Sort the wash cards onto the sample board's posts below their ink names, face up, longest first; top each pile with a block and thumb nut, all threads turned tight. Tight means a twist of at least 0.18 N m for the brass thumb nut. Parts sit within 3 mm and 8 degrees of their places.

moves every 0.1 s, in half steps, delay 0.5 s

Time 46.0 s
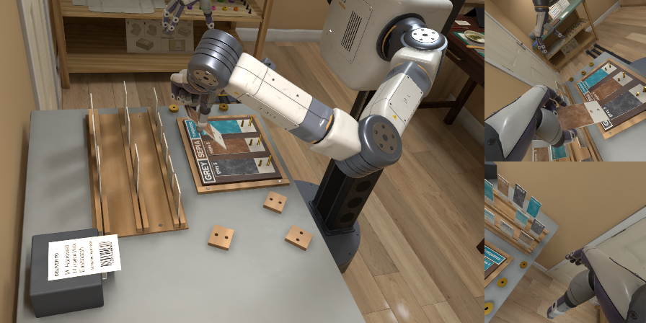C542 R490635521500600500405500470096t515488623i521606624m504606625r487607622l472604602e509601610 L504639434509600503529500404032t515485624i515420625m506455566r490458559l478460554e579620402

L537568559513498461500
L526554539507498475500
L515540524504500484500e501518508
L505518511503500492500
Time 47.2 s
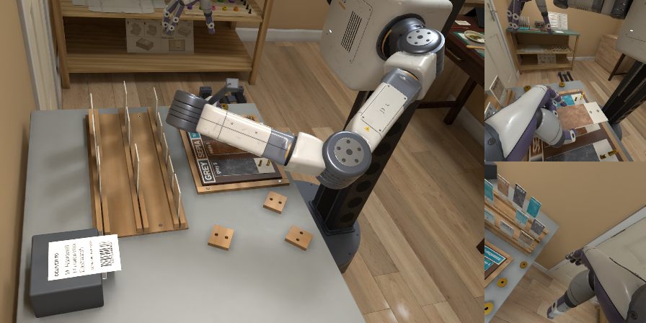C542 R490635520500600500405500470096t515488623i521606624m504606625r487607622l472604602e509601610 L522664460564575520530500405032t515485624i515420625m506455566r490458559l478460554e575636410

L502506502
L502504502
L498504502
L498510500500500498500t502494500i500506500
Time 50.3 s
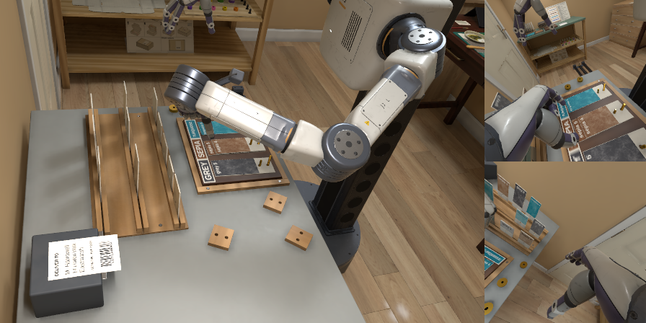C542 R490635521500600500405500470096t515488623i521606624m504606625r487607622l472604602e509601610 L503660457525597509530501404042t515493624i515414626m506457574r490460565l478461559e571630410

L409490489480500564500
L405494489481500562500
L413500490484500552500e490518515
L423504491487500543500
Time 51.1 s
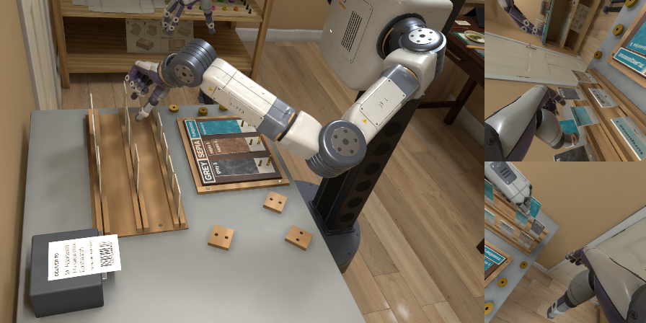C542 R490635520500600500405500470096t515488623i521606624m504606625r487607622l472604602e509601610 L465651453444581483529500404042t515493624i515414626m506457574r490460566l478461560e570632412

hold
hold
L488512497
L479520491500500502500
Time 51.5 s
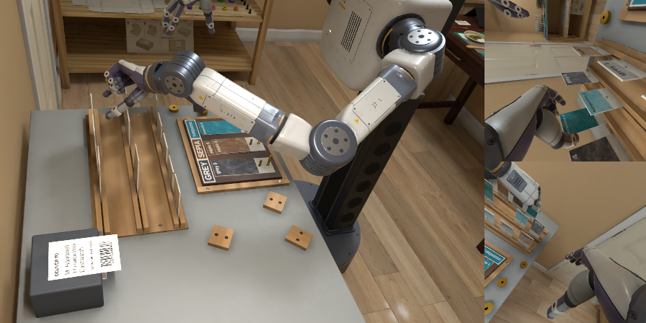C542 R490635521500600500405500470096t515488623i521606624m504606625r487607622l472604602e509601610 L452652451428566478529500404042t515493624i515414626m506457574r490460566l478461560e568634415

L473524491
L477520493
L482516496
L488510497
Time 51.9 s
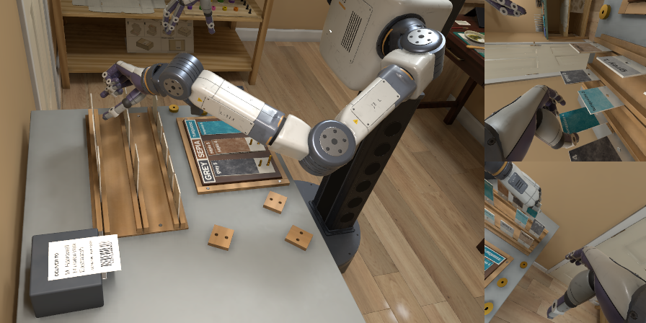C542 R490635520500600500405500470096t515488623i521606624m504606625r487607622l472604602e509601610 L450653450427564478529500404042t515493624i515414626m506457574r490460566l478461560e567635416

L494506497
hold
hold
L500500500
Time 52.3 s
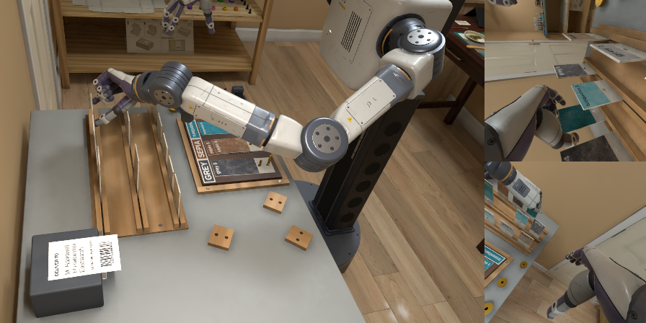C542 R490635520500600500405500470096t515488623i521606624m504606625r487607622l472604602e509601610 L445657449426564478529500404042t515493624i515414626m506457574r490460566l478461560e564636420

Lt500495500i500504500
hold
Lt500495500i500504500
Lt500496500i500504500
Li500504500
Lt500497500i500505500
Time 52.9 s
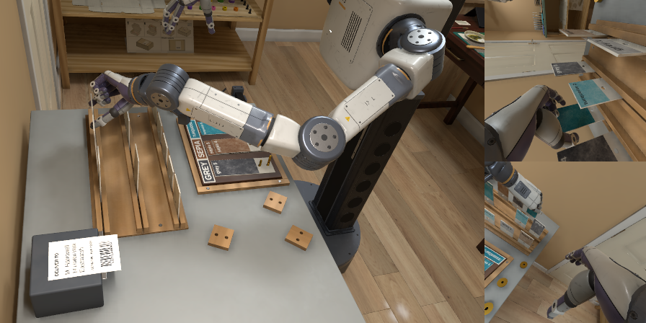C542 R490635520500600500405500470096t515488623i521606624m504606625r487607622l472604602e509601610 L444658449426564478529500404042t515493624i515414626m506457574r490460566l478461560e564636420

Lt500498500i500503500m500500499l501500499
Lt500495500i501505500m500500497r500499498l501500497
L500498500r500500497
L500492500t501493499i501506499m500500497r500500497l500500497
L500484500t500493499m500500497r500500497
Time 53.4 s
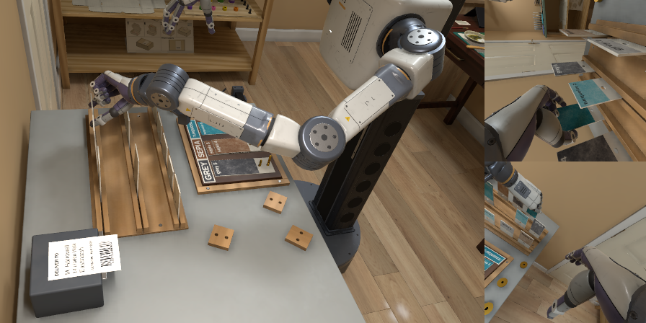C542 R490635520500600500405500470096t515488623i521606624m504606625r487607622l472604602e509601610 L444658449426564478529500404033t515487624i515420626m506457574r490460566l478461560e564636420

L500484500i500506499m500500497r500500497l500499498
L500488500m500500497r500499498l500499498
L500494500
hold
Lm500499499r499499499
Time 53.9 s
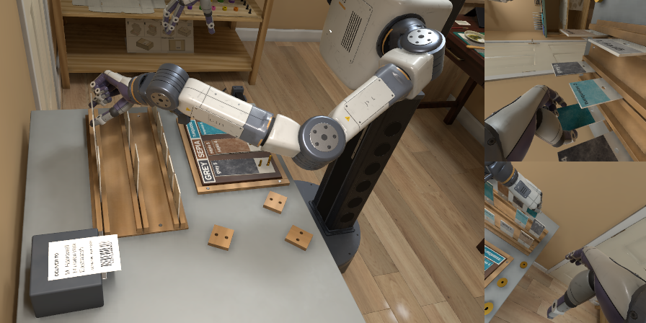C542 R490635520500600500405500470096t515488623i521606624m504606625r487607622l472604602e509601610 L444657449426564478529500404032t515486624i515421626m506457571r490460563l479461557e564636420

hold
L500496500
L500480500500500498500
L502456500501500492500
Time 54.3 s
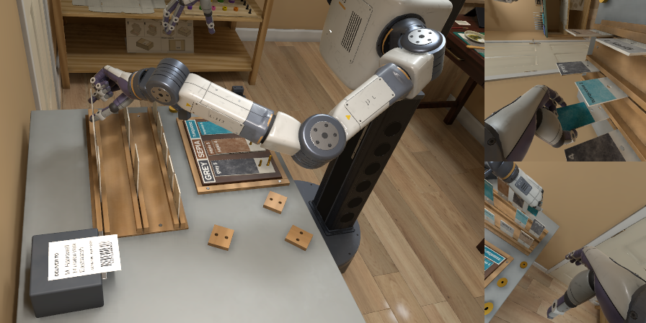C542 R490635520500600500405500470096t515488623i521606624m504606625r487607622l472604602e509601610 L444655449426564478529500404032t515486624i515421625m506456567r490459560l478460554e563635420

L508424503506500481500
L517402508510500469500
L538400519513500459500
L561420527515500453500e484430500
L579450533516500451500e495448493
L587482534516500450500
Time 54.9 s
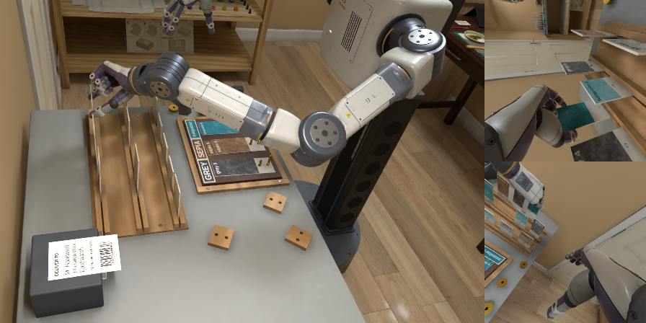C542 R490635520500600500405500470096t515488623i521606624m504606625r487607622l472604602e509601610 L445649449429567478529500404032t515486624i515421625m506456566r490458559l478460554e561629420

L586508536516500450500
L584520536516500450500
L581532534516500450500
L579540533516500450500
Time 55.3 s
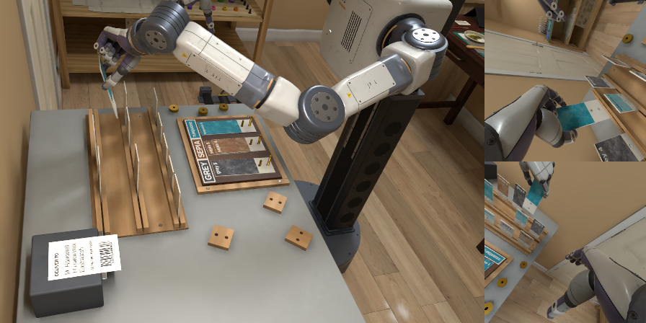C542 R490635521500600500405500470096t515488623i521606624m504606625r487607622l472604602e509601610 L455631453451586486529501404032t515486624i515421625m506456566r490458559l478460554e557615420

L577548533516500450500
L577552533516500450500
L575556531516500450500e512538497
L575562531516500450500e516544498
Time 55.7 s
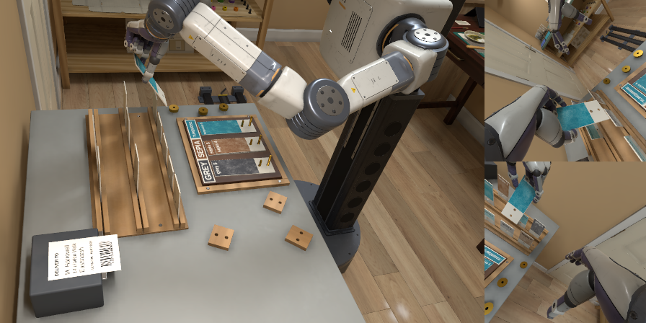C542 R490635520500600500405500470096t515488623i521606624m504606625r487607622l472604602e509601610 L474633461484599496529501404032t515486624i515421625m506456566r490458559l478460554e558616419

L579568533516500451500e520554498
L577572533515500453500e526558499
L567568528513500459500
L554560522510500469500t501494500
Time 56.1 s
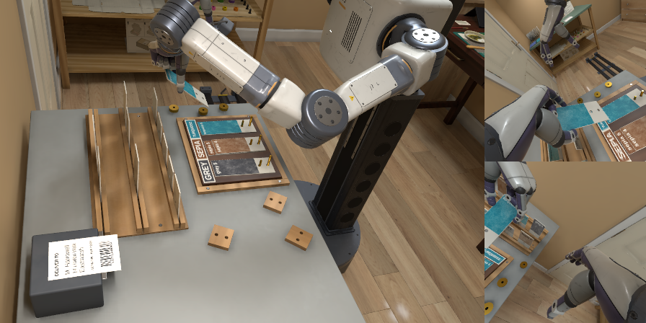C542 R490635520500600500405500470096t515488623i521606624m504606625r487607622l472604602e509601610 L492642468520598507529501404032t515486624i515421625m506456566r490458559l478460554e560623419

L538546517509500479500
L523532511506500487500
L507516505
L502506502500500498500
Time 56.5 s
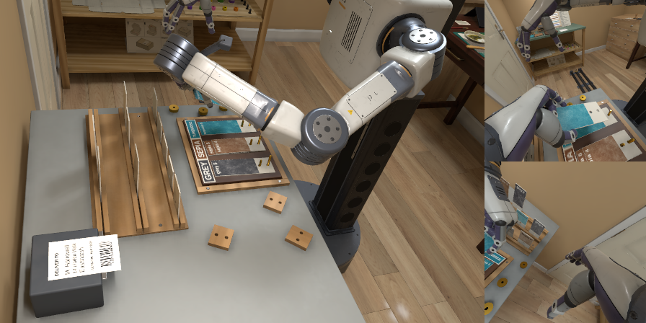C542 R490635520500600500405500470096t515488623i521606624m504606625r487607622l472604602e509601611 L507654474548586515529501404032t515486624i515421625m506456566r490458559l478460554e563632418

hold
hold
L500512500498502500500
L500522500
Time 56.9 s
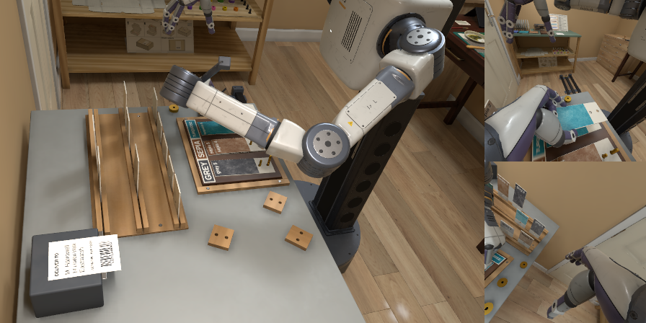C542 R490635520500600500405500470096t515488623i521606624m504606625r487607622l472604602e509601611 L517664478562576520530501404033t515486624i515421625m506456566r490458559l478460554e567640419

L500522500
L498514498
L500510500
L502506500
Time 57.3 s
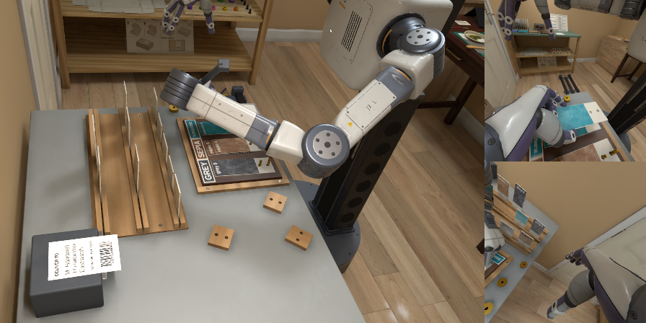C542 R490635521500600500405500470096t515488623i521606624m504606625r487607622l472604602e509601611 L517664478563575520530501404033t515486624i515421625m506456566r490458559l478460554e567640419

L502504502
L498504502
L498510502500500498500
L498516498500500496500
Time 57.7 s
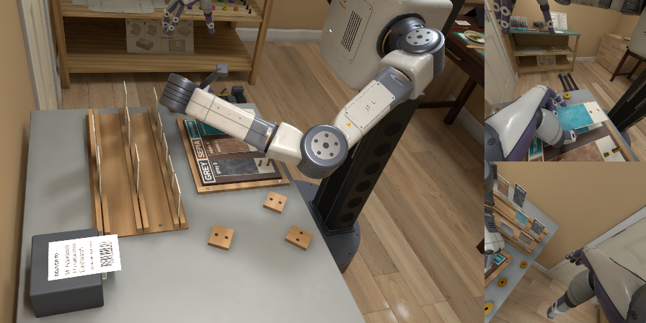C542 R490635520500600500405500470096t515488623i521606624m504606625r487607622l472604602e509601610 L517668478563575519529500404033t515486624i515421625m506456566r490458559l478460554e567641420

L500524498
L500526498500500498500
L500524500500500498500
L500520500
